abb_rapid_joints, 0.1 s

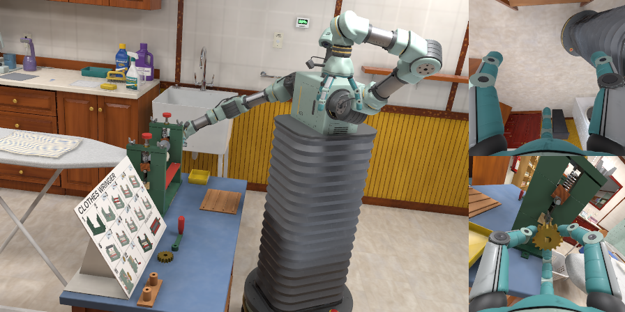R joints 49 46 -70 39 -27 89 124, 599 -322 139, 46 89 0, 89 -46 1, 37, tips 0 -25 146, 24 14 146, -23 14 146. L joints 14 130 13 108 -87 125 -112, 271 408 528, 0 0 -100, 0 -100 0, 142, tips 0 82 147, 71 -41 147, -71 -41 147. Torso joints 426. Base. Camera 1107 1580 840, -37 -86 -35, -93 37 9
T_ROB_R: MoveAbsJ [48.9,46.0,-70.1,38.5,-26.8,89.0,123.6], vmax, fine, tool0;
T_ROB_R: g_MoveTo 37.1;
T_ROB_R: Set_thumb [0.0,-25.2,145.8];
T_ROB_R: Set_index [23.6,13.9,145.7];
T_ROB_R: Set_middle [-23.2,13.9,145.6];
T_ROB_L: MoveAbsJ [14.1,130.4,12.6,108.0,-86.9,125.4,-112.0], vmax, fine, tool0;
T_ROB_L: g_MoveTo 142.1;
T_ROB_L: Set_thumb [0.0,82.0,146.6];
T_ROB_L: Set_index [71.1,-41.0,146.5];
T_ROB_L: Set_middle [-71.1,-41.0,146.5];
Set_torso [425.7];
Set_base [0.0,0.0,0.0];

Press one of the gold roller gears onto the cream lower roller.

T_ROB_R: MoveAbsJ [49.0,45.5,-69.9,39.7,-26.3,86.7,124.5], vmax, fine, tool0;
T_ROB_R: g_MoveTo 22.2;
T_ROB_R: Set_thumb [0.0,6.0,128.7];
T_ROB_R: Set_index [-14.2,-10.0,116.8];
T_ROB_R: Set_middle [15.3,-7.9,117.6];
Set_base [0.0,-0.1,0.0];
